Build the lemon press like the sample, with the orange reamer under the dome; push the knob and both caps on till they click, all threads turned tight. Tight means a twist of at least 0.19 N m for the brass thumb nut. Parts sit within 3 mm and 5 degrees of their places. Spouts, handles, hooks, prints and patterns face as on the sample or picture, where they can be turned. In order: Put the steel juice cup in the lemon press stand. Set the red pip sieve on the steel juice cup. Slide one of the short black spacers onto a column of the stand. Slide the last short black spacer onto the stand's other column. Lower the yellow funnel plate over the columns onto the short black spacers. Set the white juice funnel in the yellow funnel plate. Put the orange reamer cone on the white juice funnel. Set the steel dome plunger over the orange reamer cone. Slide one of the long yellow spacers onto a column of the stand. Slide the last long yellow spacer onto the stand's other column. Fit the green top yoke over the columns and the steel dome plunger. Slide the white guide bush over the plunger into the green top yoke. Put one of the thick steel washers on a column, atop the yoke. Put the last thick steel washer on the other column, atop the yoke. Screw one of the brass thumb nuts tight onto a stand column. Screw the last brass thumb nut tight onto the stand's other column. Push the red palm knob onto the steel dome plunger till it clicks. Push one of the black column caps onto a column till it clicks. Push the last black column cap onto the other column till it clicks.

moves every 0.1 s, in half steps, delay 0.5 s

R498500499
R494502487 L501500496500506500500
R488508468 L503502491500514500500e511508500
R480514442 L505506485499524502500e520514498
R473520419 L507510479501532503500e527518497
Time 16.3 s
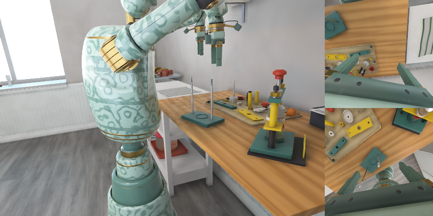C517 R555523476499600499494499400110e531466408 L556516579500600501506499600110e494475614

R471524407 L510510476501536503500e529518495
R467524406 L510510476501538503500e528512493
R467524406 L510510478499538502500
R467524406 L510510478500538500500
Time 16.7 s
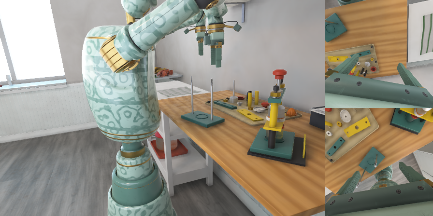C517 R552525469500600499494499400110e529466401 L557517578500600500516500599110e497476614

R468524404 L510510476502538501500
R468524404 L510510476501538503500
R468524404 L510510478501538503500
R468524404498500499500 L512510479502536501500
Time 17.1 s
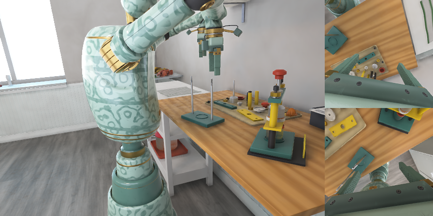C517 R546530449500600500494500400110e521470382 L560520573498600502542500591110e503479613

R468524404 L512510479502536501500
R468524404 L510510478502538501500
R468522408 L510510478502538501500
R471520414 L512510479502538501500
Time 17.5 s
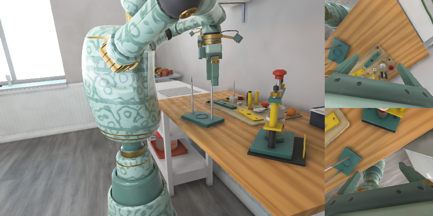C517 R539536429499600500494500400110e507476365 L562522568497600503567500575110e508479610

R476518428 L512510479502538501500
R482514447 L512510479502538501500
R492506470 L512512479502536501500
R498500489 L512512479502536501500
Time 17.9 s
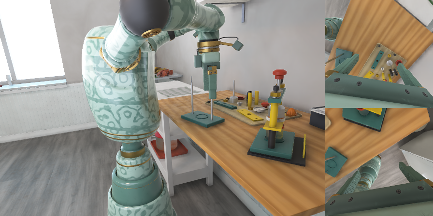C517 R532541409500600500494500400110e488486352 L565524563497600506585499553110e512479607

L512510479502538501500
L514510479502538501500
R498500499 L512510479503538499500
L512510479501538498500
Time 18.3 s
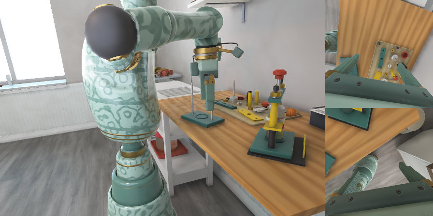C517 R529544397500600500495500400110e476494348 L567527558498600508596500527110e517480604

L512510477501538498500
L512512479503536499500
L512510479503536499500
L512510477503538499500
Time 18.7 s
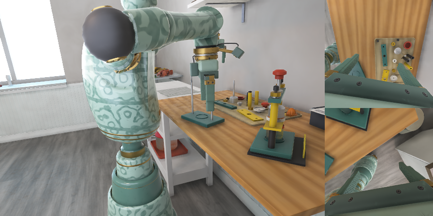C517 R529544397500600500494500400110e476494348 L570529554500599510600500499110e522482601

L512510477503538499500
L512510477503538499500
L512510479501538498500
L512510479501538498500
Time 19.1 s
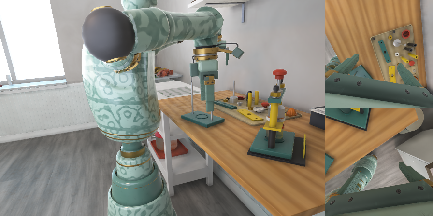C517 R529544397500600500494500400110e476494348 L573532549504599511596500471110e526485598

L512510477501538498500
L512510477503536499500
L512510477503536499500
L512510477501538496500
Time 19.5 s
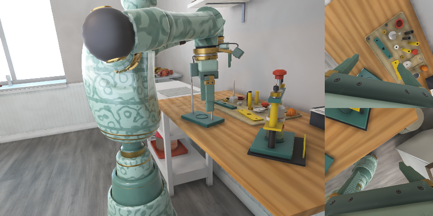C517 R529544397500600500494500400110e476494348 L576534544508599511583500445110e529488596

L512510479501538496500
L512510479501536498500
L511508481501528498500
L507506486499520497500
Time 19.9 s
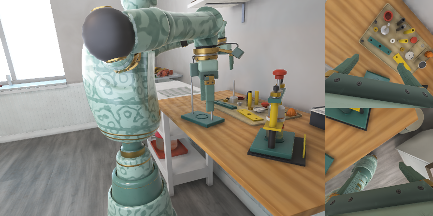C517 R529544397500600500494500400110e476494348 L579536539511599510565501424110e533492592

L503502492499512497500
hold
hold
L501500496500500500460
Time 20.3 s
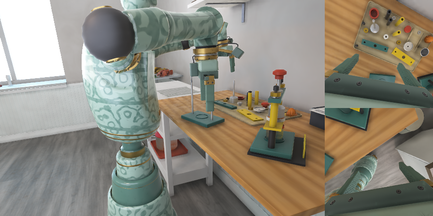C517 R529544397500600500494500400110e476494348 L582539534515599508543501410110e535496590

L515510482501506498460
L529522466502512494477
L546536446504518489500
L558544431505522485500
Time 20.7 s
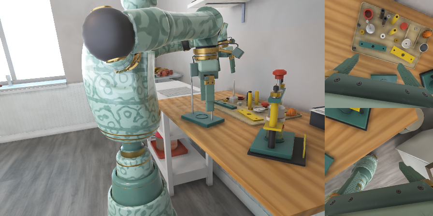C517 R529544397500600500494500400110e476494348 L582539533516598507538500408110e535497590

L563548423503524484500
L565548423502526484500
L565548423502526482500
L566548421500526481500e516540429
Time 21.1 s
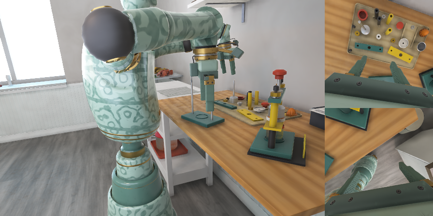C517 R529544397500600500494499400110e476494348 L588544526521598507530500405067e539501583

L566548421500524481500
L566546421498524480500
L563546423498526482500
L560544426498526482500
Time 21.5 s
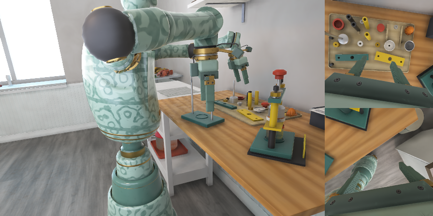C517 R529544397500600499494499400110e476494348 L602554510532595504512501401067e546512568

L552536438497520484500
L537526454498514487500
L523514472499510491500
L512508485
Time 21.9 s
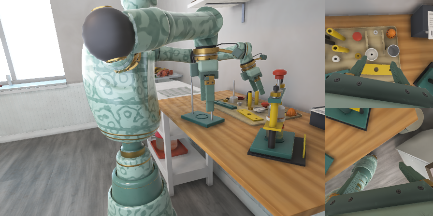C517 R529544397500600499494499400110e476494348 L616565493543590497494500400067e548519551

L506502496
L503500499
hold
hold
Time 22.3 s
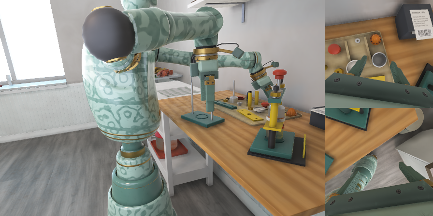C517 R529544397500600500494500400110e476494348 L624571483549587491482501402067e547522539

hold
hold
hold
L497498501
hold
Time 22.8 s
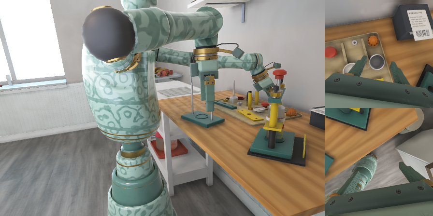C517 R529544397500600500494500400110e476494348 L625571482550586491481500402067e547522538

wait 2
L504524501
L508546503
L506552500
L502544501
L498526499
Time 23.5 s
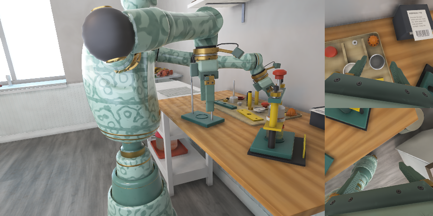C517 R529544397500600500494500400110e476494348 L625571482550586491481500402067e547522539

hold
L499500502
L499500502501500498494
hold
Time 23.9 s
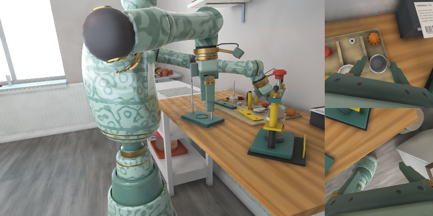C517 R529544397500600500494500400110e476494348 L626581482550586491481500402067e545526535

L498498499500500500494
hold
L500498500500500500494
hold
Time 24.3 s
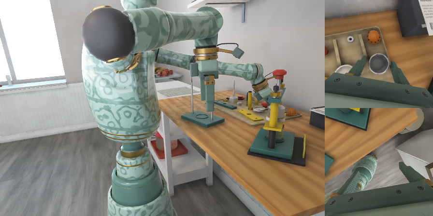C517 R529544397500600500494500400110e476494348 L626583482550586491481501402061e545526535

L499500502500500500494
hold
hold
hold
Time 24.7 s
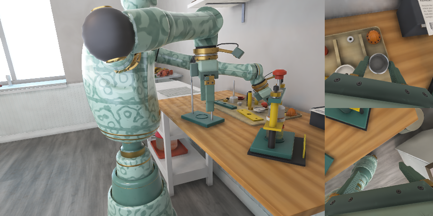C517 R529544397500600500494500400110e476494348 L626582482550586491481501402050e545526535

L497476501500498500500
L494450504500494500500
L481428512500484500500
L467416522500472500500e511466540
L458412528500466500500e512462538
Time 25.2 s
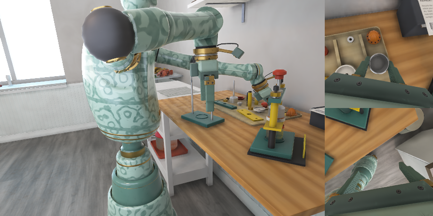C517 R529544397500600500494500400110e476494348 L626582482550586491481501402050e545526535

L456414529499464502500e509460529
L456416529499462502500
L458414530500462500500
L456414529502462501500
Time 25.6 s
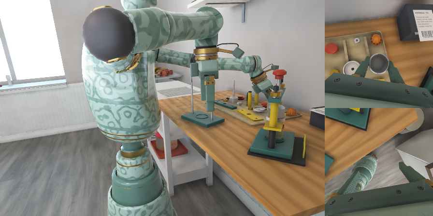C517 R529544397500600500494500400110e476494348 L623569485552586497493500400050e547521542

L456416529502462501500
L457418527500464500500
L460424524499468502500
L468442518499474502500
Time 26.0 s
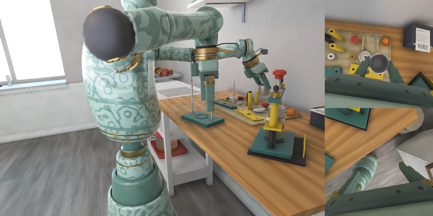C517 R529544397500600500494500400110e476494348 L614551491551586510520499402050e549513547

L478460514500482500500
L489480507502490501500
L497492503
hold
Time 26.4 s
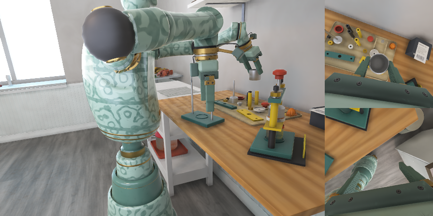C517 R529544397500600500494500400110e476494348 L605534497547586522544499410050e549500549

hold
hold
B497503494
B492509482
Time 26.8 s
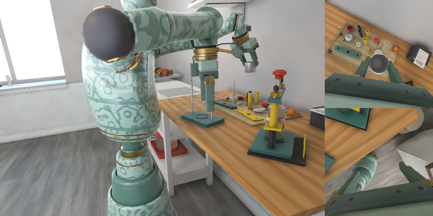C517 R529544397500600500494500400110e476494348 L602529499544586526552499415050e549495549

B485516469
R494496504501500498500 B480523458
B475529448
B472533438
B469537431
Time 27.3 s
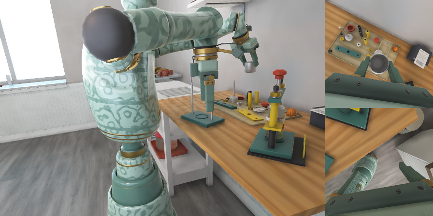C517 R527544397499600500493500400110e472494349 L602529497545586526551500414050e549495549

B467540426
B466542424
B465542423
B466541425
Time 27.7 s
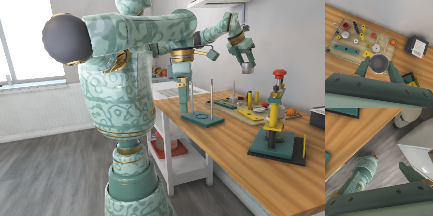C517 R506544399500600500480500402110e441494360 L593529488548586520539500408050e548495546

B468539428
B470536434
B473531442
B478526453
